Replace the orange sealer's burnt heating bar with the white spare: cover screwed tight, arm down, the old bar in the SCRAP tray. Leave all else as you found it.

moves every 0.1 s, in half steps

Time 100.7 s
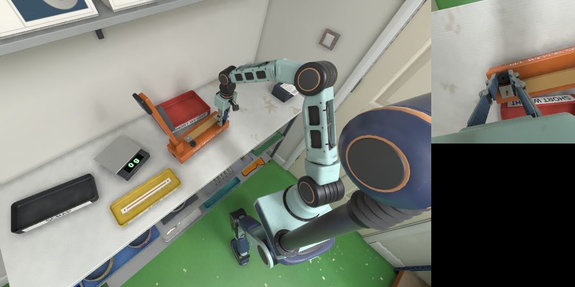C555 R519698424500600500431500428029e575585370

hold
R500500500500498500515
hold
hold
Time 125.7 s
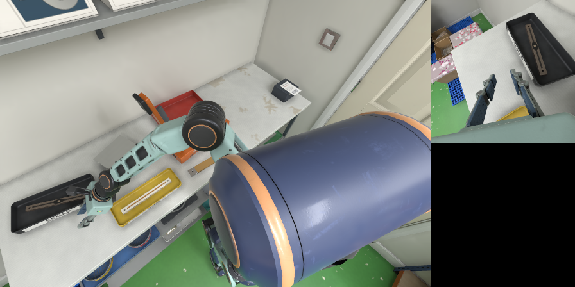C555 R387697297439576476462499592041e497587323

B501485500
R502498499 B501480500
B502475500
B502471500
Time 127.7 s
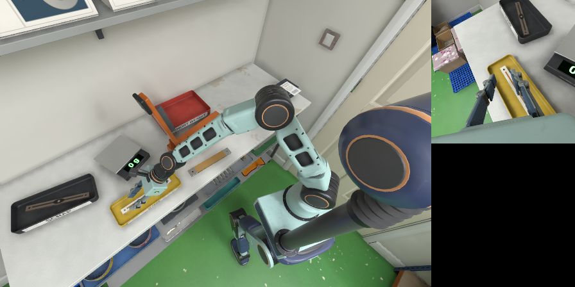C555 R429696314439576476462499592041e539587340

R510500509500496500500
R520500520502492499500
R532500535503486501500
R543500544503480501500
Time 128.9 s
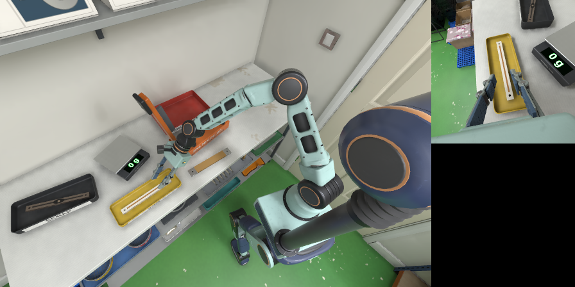C555 R450696336449576460434494575041e556588363

hold
hold
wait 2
R490512495500500500493
R481524490500502500500
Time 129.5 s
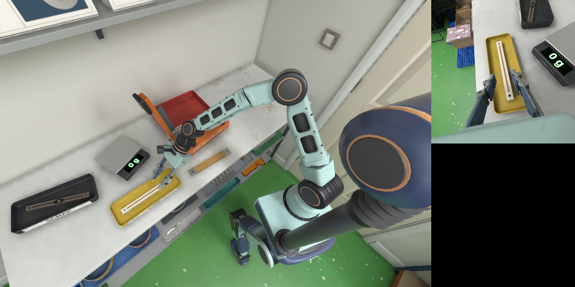C555 R449697336449576460434494575040e555589363

R471538483499504498500
R466546476
R466548476500502500500
R472542480
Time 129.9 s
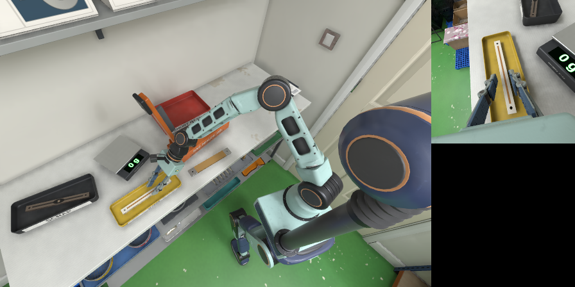C555 R443707331449577461435496576034e546596363

R478530485
R486520490
R492510496
hold
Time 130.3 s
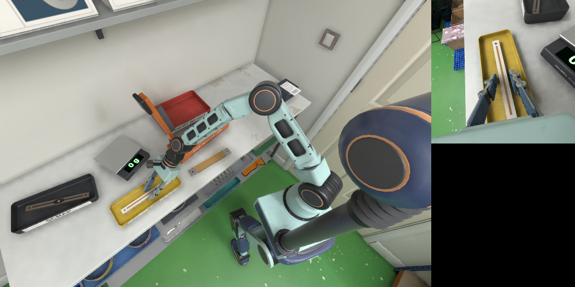C555 R439712329449577461435495576034e541600363

hold
R501500497500500500480
hold
hold
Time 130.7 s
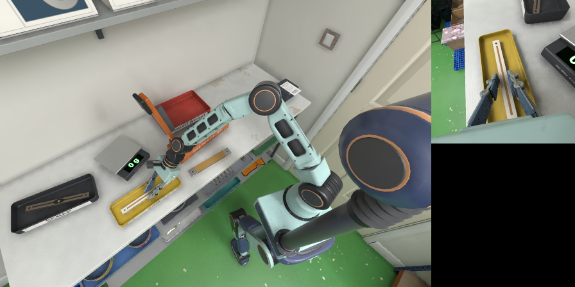C555 R439712328449577461435495576022e541599363

hold
hold
hold
R500498500
R501486502
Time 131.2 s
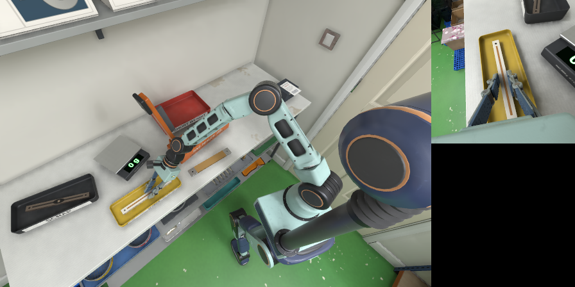C555 R439711328449577461435495576022e541599363

R501470502
R500462500
R499458498
R500460500
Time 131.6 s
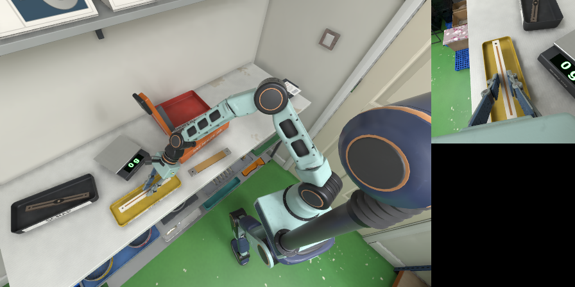C555 R439704329449577461435495576022e544595360

R500466500
R500480500
hold
hold
hold
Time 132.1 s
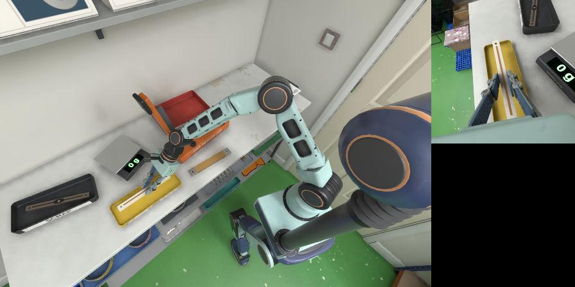C555 R439700329449577461435495576022e545592358

R502484495
R507466491e519480493
R517446483
R524440477500498500500
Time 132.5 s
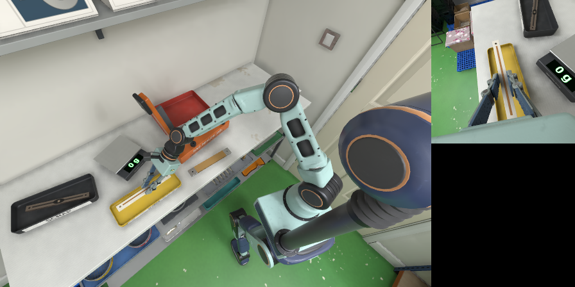C555 R441695327449577461435495576022e549587356

R528452471
R533472473500498500500
R548484491500496500500
R564490513
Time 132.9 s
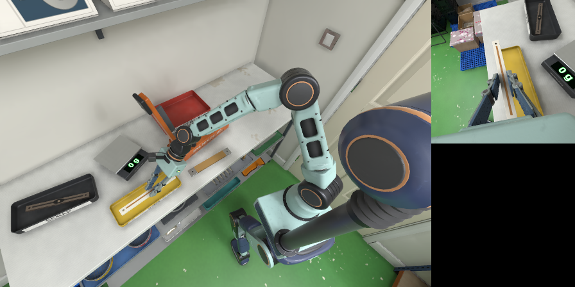C555 R449685322449577461434495575022e557580352

R577496536
R582500552498496501500
R583500562
R583500566499496498500
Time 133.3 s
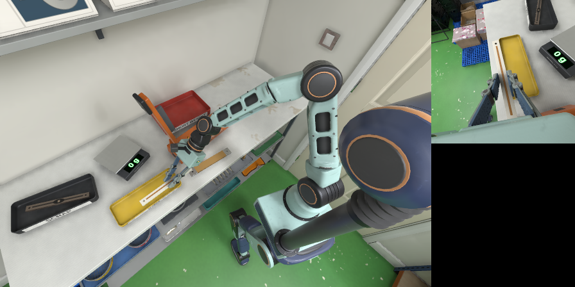C555 R466684333449576460433494574022e571576356

R581500567
R580502569
R580502571499498498500e555496510
R580500569e552498509
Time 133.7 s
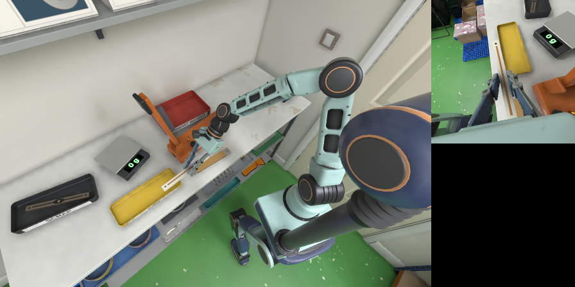C555 R484684348450576459432495573022e584574358

R577500568500496500500
R578502570
R579502574
R575500573499498498500
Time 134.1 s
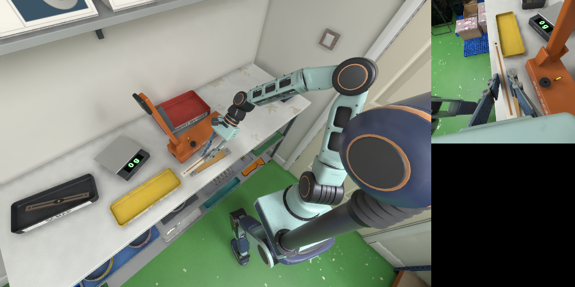C555 R501685364450576458431495572022e594574359

R566500578
R557500588499498498500
R536500595500498500500
R513500602500496500500
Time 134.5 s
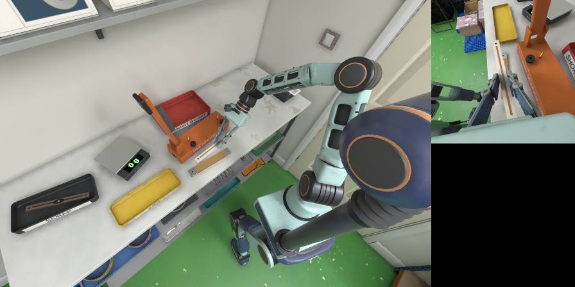C555 R512684380451576457430495571022e599578365

R487500602e490548561
R467500599e479552561
R454498584503500501500e468550554
R449498567e465544544
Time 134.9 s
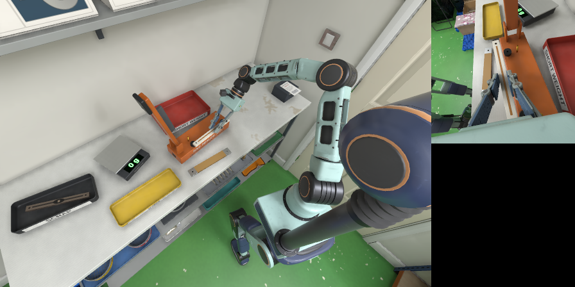C555 R508685401453576455428496569022e594589378

R458498549
R471498532501500502500
R486498514
R497500503
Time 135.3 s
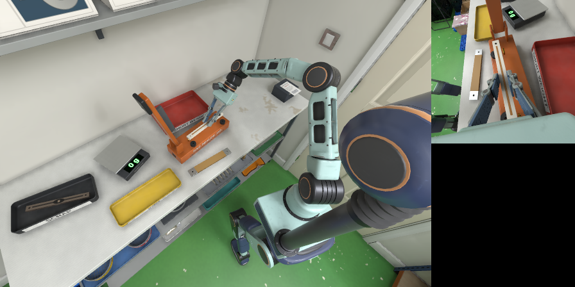C555 R500684411453576456428495569022e589595383

hold
hold
R491502512
R484504521500502500500
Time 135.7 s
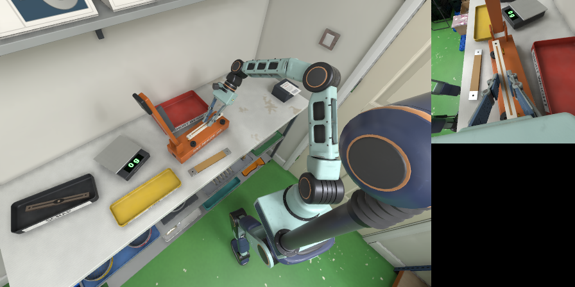C555 R500685412452576456428495569022e588596384

R486512520
R491514512
R495510504
hold
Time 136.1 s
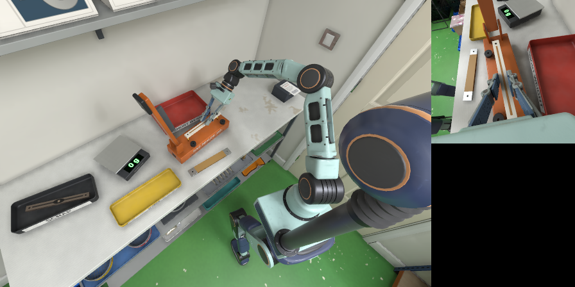C555 R497687415452576456428495570022e586599386

hold
hold
hold
R501502502
R501508502499500498500
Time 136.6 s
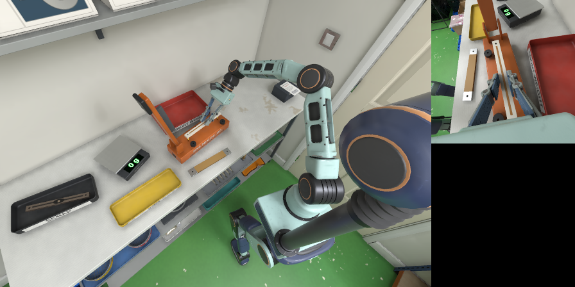C555 R497687415452576456429495570022e586599386

R502510499
R500510500
R501508502
R500508500
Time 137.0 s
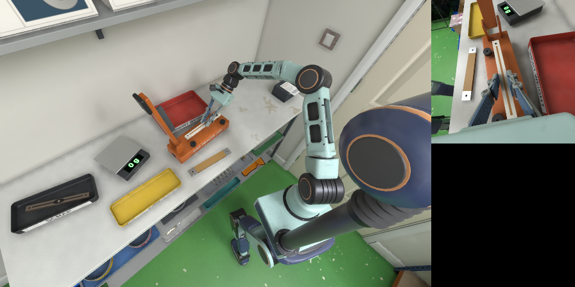C555 R497690415453576456428496570022e586600387

R500508500
R500508500
R500510500
R502510499
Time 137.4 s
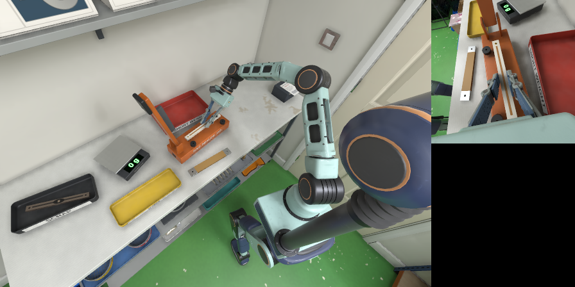C555 R497692415453577456428496570022e586601387

R502508499
R500508500
hold
hold
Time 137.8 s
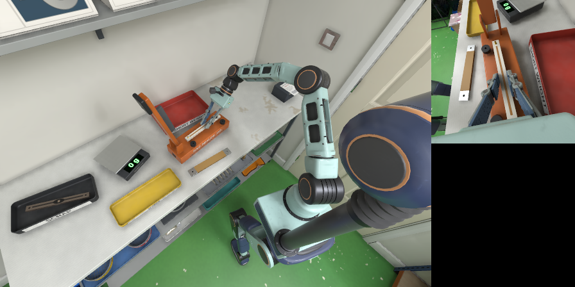C555 R497694415453577456428496570022e585601388

hold
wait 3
R502500499499500503500
hold
hold
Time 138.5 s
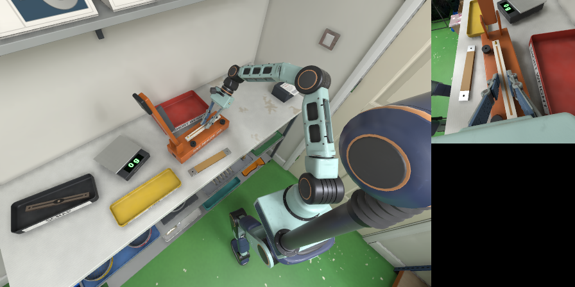C555 R498694414452576456428495570022e586602388

R500500500
R500504500
R501508502
R501510502
R500510500
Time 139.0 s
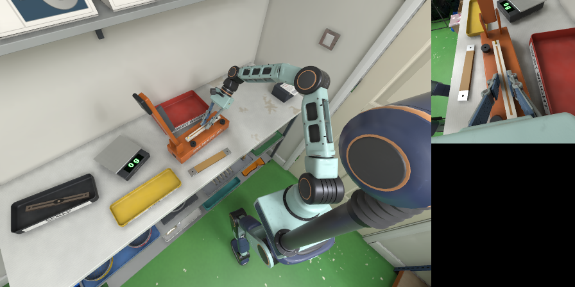C555 R498695415452576456428495570022e586602388

R500510500
R500510500
R500508500
R500508500
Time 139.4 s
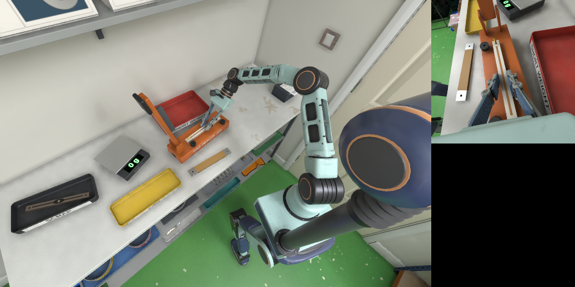C555 R498697415452576456429495570022e586603389

hold
R500500500
hold
hold
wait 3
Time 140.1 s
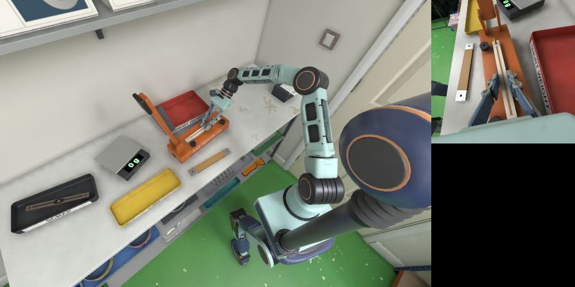C555 R497697415452576456429495570022e586603389

R500500500500500500512
hold
hold
hold
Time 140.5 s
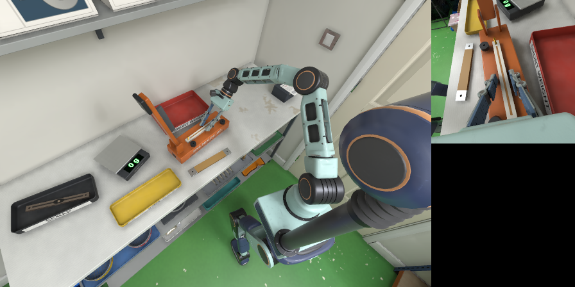C555 R497697415452576456429495570034e586603389

hold
hold
R503486501
R506468504
R509452507
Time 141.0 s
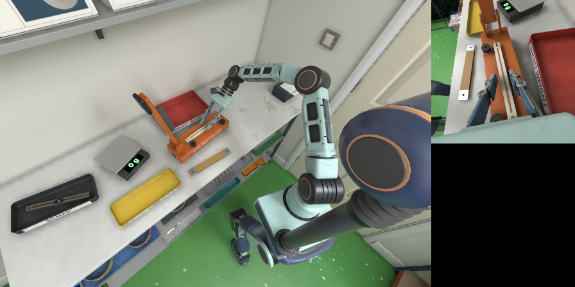C555 R498693415452576456429495570034e586602388

R512446509
R513460500
R514476486498502501500
R520492465497504499500
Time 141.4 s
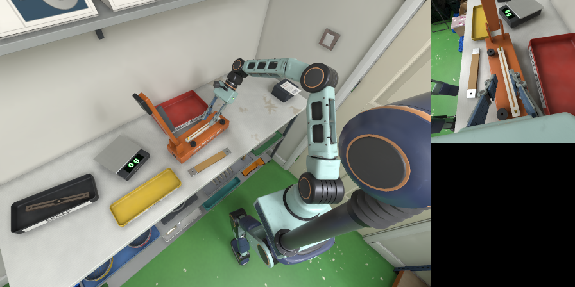C555 R501685414451576456429496571034e588597385

R527500450499508498500
R535504430499510498500
R543506417497512497500
R546514414497512497500
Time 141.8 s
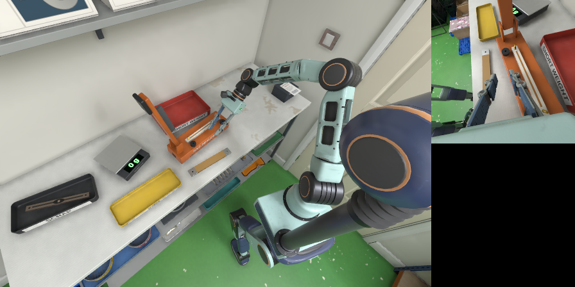C555 R510686398449576460436497577034e595585375

R543524419497512497500e532462453
R538538427497508497500e526478472
R530546442497506497500e518494490
R519540464
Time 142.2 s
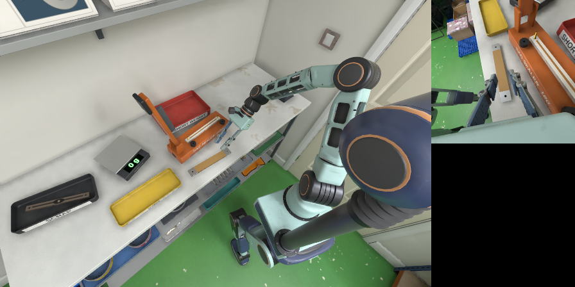C555 R517694384448576462441500581034e601580367

R511530477
R505516490
hold
hold
hold
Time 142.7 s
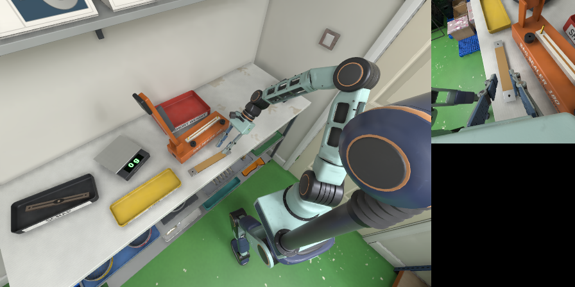C555 R518697382448576462441500581034e602581369

R492510494500502500520
R483522489
R472536482
R467546478
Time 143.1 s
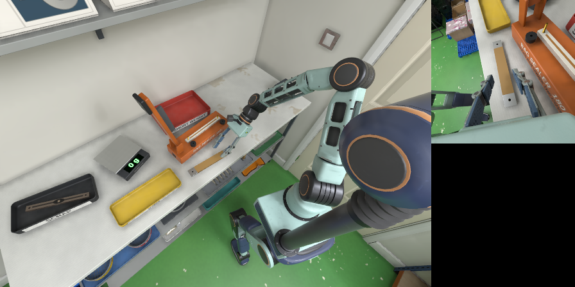C555 R515702380447576462441500581054e600583372

R467546478
R472538480
R480528486502500499500
R486520490
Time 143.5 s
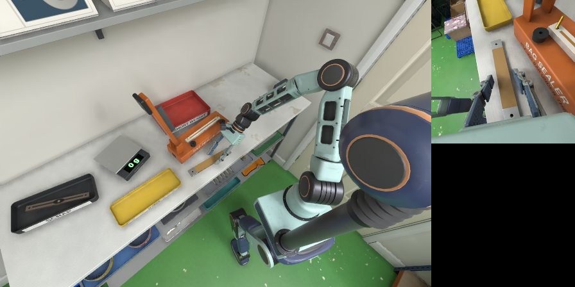C555 R509711375448576462441500581054e596589378

hold
R497502499
R500500500
hold
R500500500500500500474
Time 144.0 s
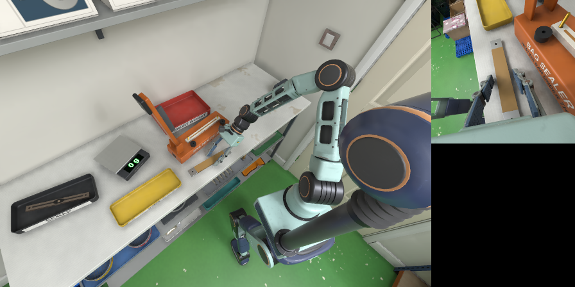C555 R508712375448577462441500581054e595589378

hold
hold
hold
hold
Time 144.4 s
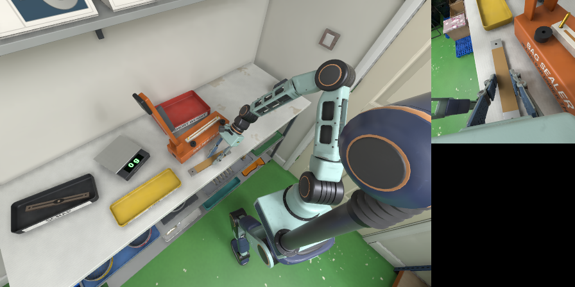C555 R508712375448577462441500581035e595589378

hold
R500498500
R500484500
R500470500
R502466499
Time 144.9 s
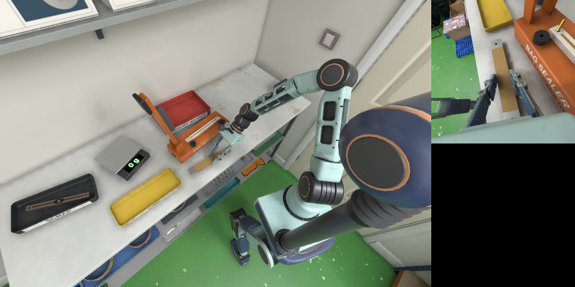C555 R508709375448577462441500581035e595587376

R500468500
R500480500
hold
hold
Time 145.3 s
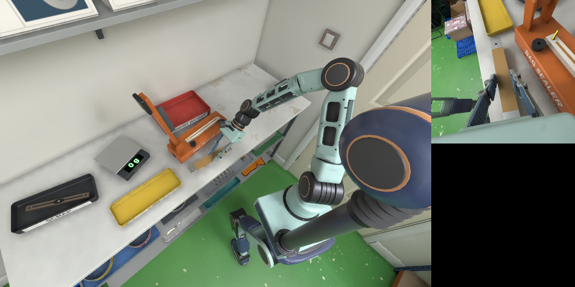C555 R508704375448577462441500581035e596584373

R501484504
R501462508
R503438514500498500500
R503424520500496500500e506470462
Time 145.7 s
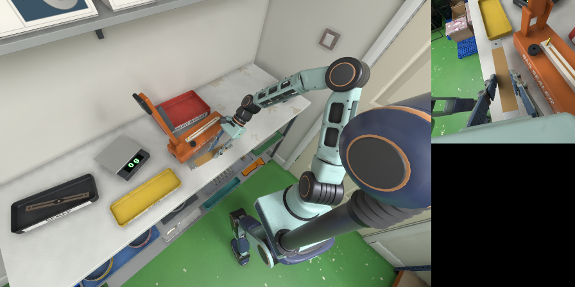C555 R508697377448577462441500581035e596580368

R503418531500494500500e506476468
R505422543498492501500
R504442554498490501500
R503466563498488501500
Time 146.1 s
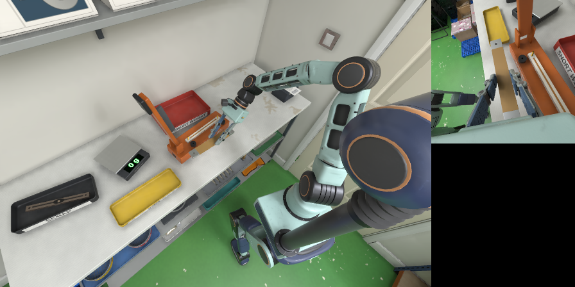C555 R509680385450577459437500577035e597577364

R493484577498486501500
R482492591501486502500
R473508586501490502500
R470522570
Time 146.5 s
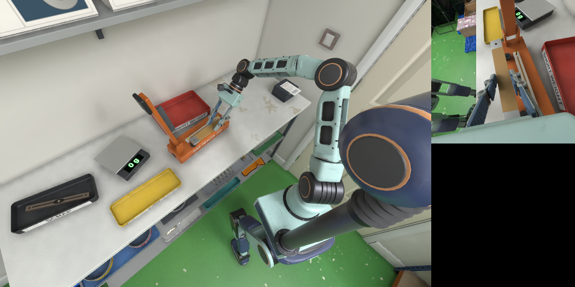C555 R506679403455576454429501570035e592588377

R475526549501498502500
R485522529
R492512513
R499504504
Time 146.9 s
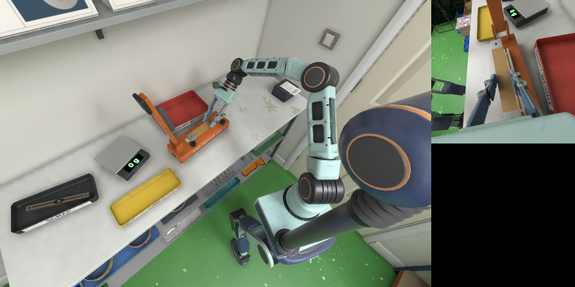C555 R502684411455576453428500569035e588595383

hold
R500500500
R498500501
R492500507
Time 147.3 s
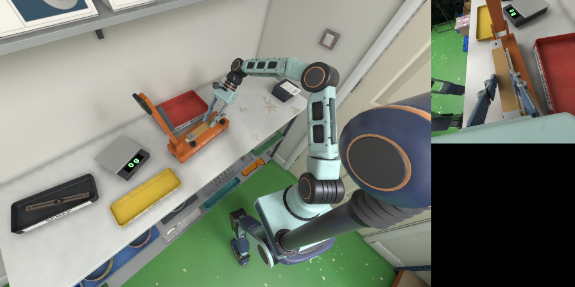C555 R502684411455576453428500570035e588595383

R486502514
R481506517
R483508517
R488510513
